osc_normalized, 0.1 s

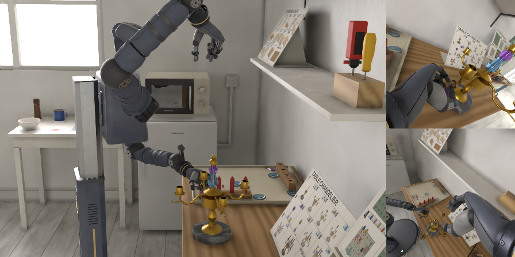R 221 -461 686, -9 33 -94, 97 26 0, 38, tips 15 21 124, 24 73 125, 7 73 125, -10 40 66, -22 39 59. L 307 -260 127, -26 -89 -38, -96 29 0, 13, tips 18 -27 107, 17 -67 108, 7 -43 74, -10 -40 66, -21 -39 59. Base. Camera -280 -1779 829, 32 91 -26, 94 -33 1

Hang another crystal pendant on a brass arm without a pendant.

[0.000, 0.000, 0.000, 0.000, 0.000, 0.000, 0.21, 0.000, 0.000, 0.000, 0.000, 0.000, 0.000, 0.000, 0.000, 0.000, 0.000, 0.000, 0.000, 0.000, 0.000, 0.000, 0.012, 0.062, 0.018, 0.020, -0.001, 0.000, 0.72, 0.000, 0.000, 0.000, 0.000, -0.006, 0.000, 0.000, 0.000, 0.000, 0.000, 0.000, 0.000, 0.000, 0.000, 0.000, 0.000, 0.000, 0.000]
